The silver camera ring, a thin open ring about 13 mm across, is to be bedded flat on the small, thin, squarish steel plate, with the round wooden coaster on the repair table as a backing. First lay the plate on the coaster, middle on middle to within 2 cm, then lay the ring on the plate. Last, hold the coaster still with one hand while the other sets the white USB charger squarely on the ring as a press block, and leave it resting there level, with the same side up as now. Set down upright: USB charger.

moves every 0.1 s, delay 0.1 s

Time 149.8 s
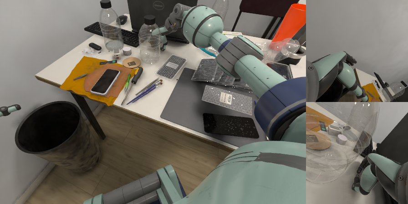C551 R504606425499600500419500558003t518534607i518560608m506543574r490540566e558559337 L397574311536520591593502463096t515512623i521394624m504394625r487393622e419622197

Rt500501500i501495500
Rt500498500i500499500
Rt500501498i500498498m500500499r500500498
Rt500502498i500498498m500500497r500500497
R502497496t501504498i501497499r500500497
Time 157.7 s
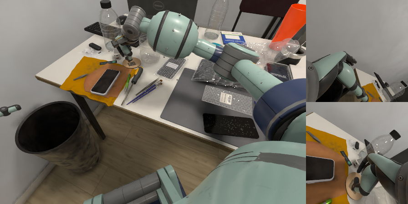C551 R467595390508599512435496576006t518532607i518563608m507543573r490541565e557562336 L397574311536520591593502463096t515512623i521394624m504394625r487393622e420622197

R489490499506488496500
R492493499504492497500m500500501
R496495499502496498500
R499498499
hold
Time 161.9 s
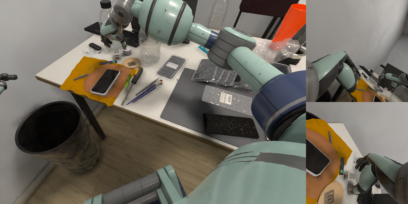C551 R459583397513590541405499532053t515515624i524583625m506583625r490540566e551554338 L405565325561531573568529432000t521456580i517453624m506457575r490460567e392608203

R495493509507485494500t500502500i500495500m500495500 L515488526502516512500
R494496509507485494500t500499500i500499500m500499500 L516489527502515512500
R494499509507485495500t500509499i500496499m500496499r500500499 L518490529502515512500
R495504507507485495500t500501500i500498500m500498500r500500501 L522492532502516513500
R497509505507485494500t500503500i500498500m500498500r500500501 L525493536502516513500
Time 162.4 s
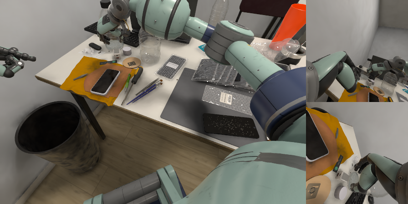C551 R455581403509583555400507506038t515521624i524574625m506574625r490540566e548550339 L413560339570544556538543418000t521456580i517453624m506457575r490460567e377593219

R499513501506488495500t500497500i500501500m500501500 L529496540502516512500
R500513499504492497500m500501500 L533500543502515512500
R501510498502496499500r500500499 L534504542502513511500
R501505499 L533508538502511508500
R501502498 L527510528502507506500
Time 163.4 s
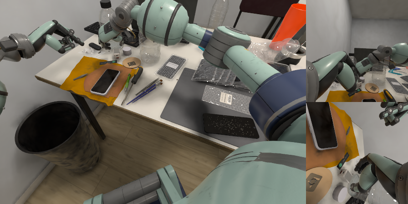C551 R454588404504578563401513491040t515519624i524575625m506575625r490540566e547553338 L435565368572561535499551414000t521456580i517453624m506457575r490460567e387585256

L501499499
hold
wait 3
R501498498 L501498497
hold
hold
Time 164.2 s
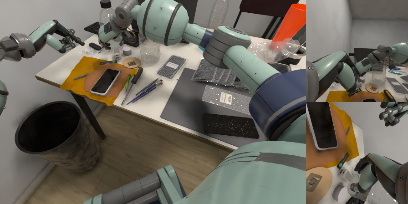C551 R454588404505578563401513491040t515519624i524575625m506575625r490540566e548553338 L435565368572561535499551414000t521456580i517453624m506457575r490460567e387585257

hold
R500509497501500499500
R499519497
R499522497
R500516498
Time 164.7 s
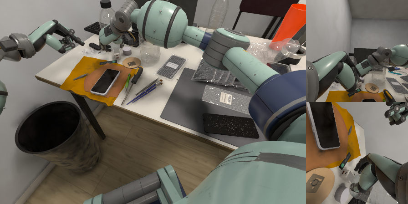C551 R454591404505577563401514491040t515519624i524575625m506575625r490540566e547555338 L435565367572561535499551414000t521456580i517453624m506457575r490460567e387585257

R500513498
R500509498
R500505498
hold
hold
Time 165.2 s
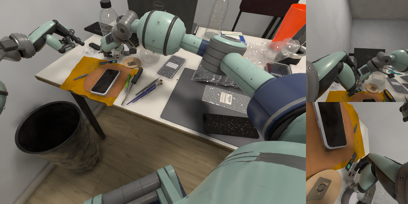C551 R454598404505577563401514491040t515519624i524575625m506575625r490540566e547558337 L435565367572561535499551414000t521456580i517453624m506457575r490460567e387585257

hold
Rt500503500i500498500m500497500
Rt500505500i500496500m500496500
Rm500495500
Rt500504500i500496500m500496500
Rt500503500i500496500m500496500
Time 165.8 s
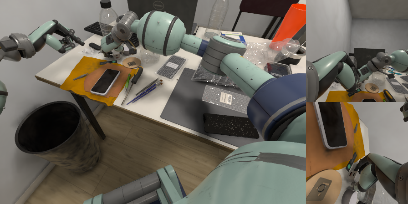C551 R454598404505577563401514491033t515523624i524571625m506571625r490540566e547558337 L435565367572561535499551414000t521456580i517453624m506457575r490460567e387585257

Rt500503500m500496500
Rt500499500i500496500m500498500
Rt500503500i500499500
Rt500510498i500497499m500497498r500500498
Rt501517496i499495499m500494498r500500497
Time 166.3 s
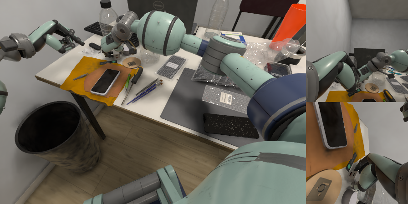C551 R454598404505577563401514491028t515524624i524568625m506567625r490540566e547558337 L435565367572561535499551414000t521456580i517453624m506457575r490460567e387585257

Rt501517495i499494498m500493497r500500497
Rt501516496i499492498m500491497r500500497
R501499498i499491498r500500497
Rr500500497
Rr500501497
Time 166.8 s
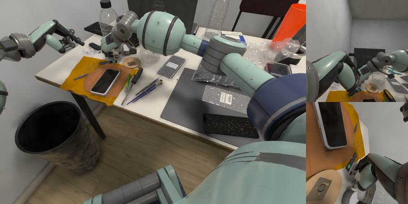C551 R454598404505577563401514491025t515527624i524567625m507567625r490540561e547558337 L435565367572561535499551414000t521456580i517453624m506457575r490460567e387585257

R501495497
R500487496500499500500t502516496i499492498r500501498
R502478490500498500500
R507473483500495501500r500501498
R515475472500493501500e521494501 L505501503
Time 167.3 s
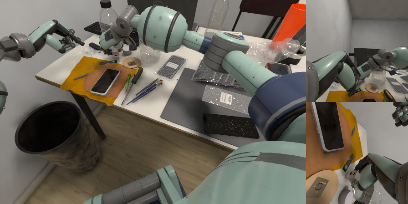C551 R454592401504577563402514489025t516526624i524567625m507567625r490542557e548556337 L435565367572561535499551414000t521456580i517453624m506457575r490460567e387585256

R523480463499491502500e533497499 L512507512501502502500
R529487456499489502500e540502496 L521515521501504503500
R532493454499489502500e541506493 L527522528501506504500
R531498456499490502500e538506491 L529525532501506505500
R529503463499491502500 L529527533501506505500
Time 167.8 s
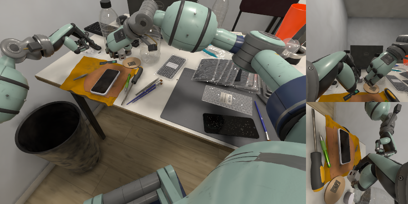C551 R467585382490577562405510472025t516526624i524567625m507567625r490542556e569555336 L443573378571563531491552415000t521456580i517453624m506457575r490460566e394585264

R523508476499493501500 L527529531501505505500
R513512493499495500500 L526532529501505505500
R504511504 L522530524501504504500
R501507505499499500500 L518527516501504504500
R501502501 L513520508
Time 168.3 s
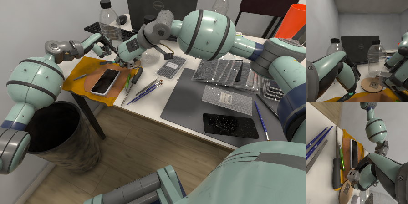C551 R474590375483578560408509463025t516526624i524567625m507567625r490542556e581557332 L456589393569568524478551417000t521456580i517453624m506457575r490460566e412581279

L509513502500501502500
L506508499500500501500
L503504498
L501502497
hold
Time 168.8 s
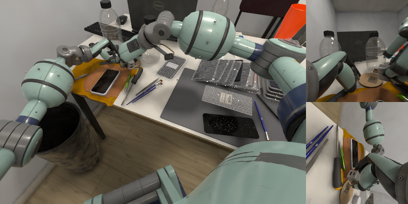C551 R474590376483578560408508462025t516526624i524567625m507567625r490542556e581558332 L460596395568570523476551418000t521456580i517453624m506457575r490460566e419580283

hold
hold
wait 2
L504502498
L508507500
L508509499e511489510
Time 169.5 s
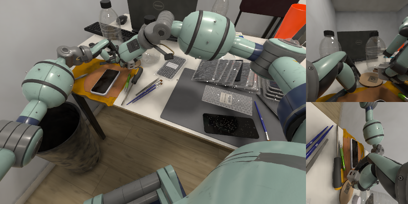C551 R474590376483578560408508463025t516526624i524567625m507567625r490542556e581558332 L460597396568570523476551418000t521456580i517453624m506457575r490460566e419580283

L504507498e507489508
L499505497e506490507
L500503496e508491507
R500499499
hold
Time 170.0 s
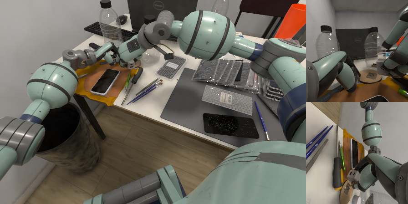C551 R474590376483578560408508462025t516526624i524567625m507567625r490542556e581558332 L462600397568570524476551418000t521456580i517453624m506457575r490460566e420579284

hold
hold
R501499501
R500501511500500499500 Li500498501
R499503521500499499500
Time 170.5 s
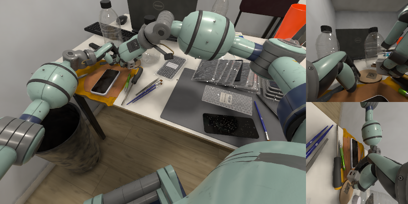C551 R474590377483578560408509463025t516526624i524567625m507567625r490542556e581558332 L462601397568570524476551418000t521456580i517453624m506457575r490460566e420579284

R499506524500499498500 L500501496
R499507521500499498500
R499508514
R499508509501499499500
R500507504 Li499501500
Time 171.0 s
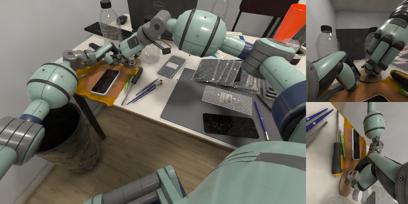C551 R473594387484579559409511461025t516526624i524567625m507567625r490542556e576558334 L462601397568570524476551418000t521456580i517451625m506457575r490460566e420579284

R501505502
R501503500
R500502499
Li500501500
hold
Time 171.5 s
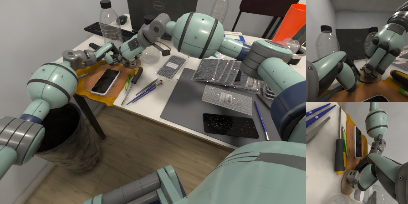C551 R473596388484578560409512461025t516526624i524567625m507567625r490542556e575559334 L462601397568570524476551418000t521456580i517451625m506457575r490460566e420579284

hold
Rt501515496m499493498r500501500
Rt500507498i500496499m500496499 Li500502499
Rt501500500i500501500m501500500r500499500
Rt501500500m500501500r500499500 Li500503499
Rt501500500i500501500m500501500
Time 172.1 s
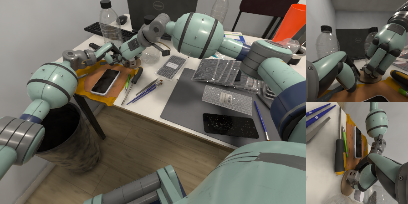C551 R473596388484578560409512461028t515525624i524568625m507567625r490542556e575559334 L462601397568570524476551418000t521456580i517451625m506457575r490460566e420579284

Rt500499500i500501500m500501500
R501499499i500502500m500502500
Rt500495500i500505500m500506500r500500501 Li500503499
Rt500495500i500505500r500499505
Rr500498506 Li500503499
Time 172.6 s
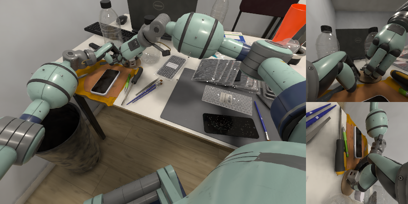C551 R473596388484579560409512461035t515522624i524572625m507572625r490542557e575559333 L462601397568570524476551418000t521456580i517451625m506457575r490460566e420579284

Rr500498506
Rr500499505 Li500503499
hold
hold
R500493497r500500501 L499497496
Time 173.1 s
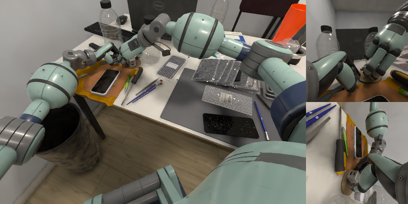C551 R473596388484579560409512461040t515519624i524574625m507574625r490540565e575559334 L462601397568570524476551418000t521456580i517452625m506457575r490460566e420579284

R501487495 L497494496i500503499
R501479493 L495488496i500503499
R502474490 L493483494i500499500
R502466486 L491478491
R504461483e500483503 L488475487
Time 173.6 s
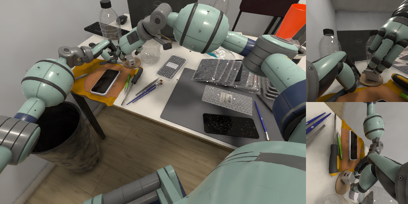C551 R474587385484578560409512461040t515519624i524574625m507574625r490540566e576556334 L460596396568570523476551417000t521456580i518455624m506457575r490460566e418578284

R507459484 L486471483
R510461486 L486470479
R509467488 L489474479
R507475491 L491481482
R504486495 L495490489
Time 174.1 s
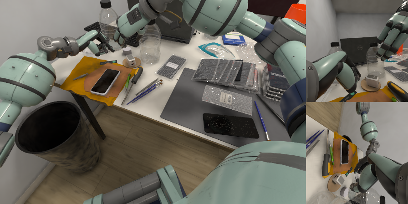C551 R477568378484578560409512461040t515519624i524574625m507574625r490540566e580547334 L453583388567570524476551418000t521456580i518455624m506457575r490460566e405578278

L499496495
hold
hold
hold
hold
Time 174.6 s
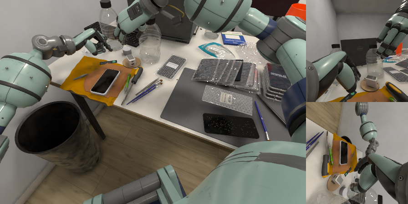C551 R478566378484579560409512461040t515519624i524574625m507574625r490540566e580546334 L452581387568570524476551418000t521456580i518455624m506457575r490460566e403578276

hold
hold
hold
hold
hold
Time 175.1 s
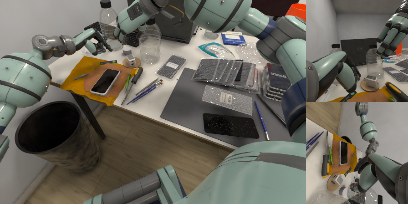C551 R478566378484579560409512461040t515519624i524574625m507574625r490540566e580546334 L452581387568570524476551418000t521456580i518455624m506457575r490460566e403578276

done
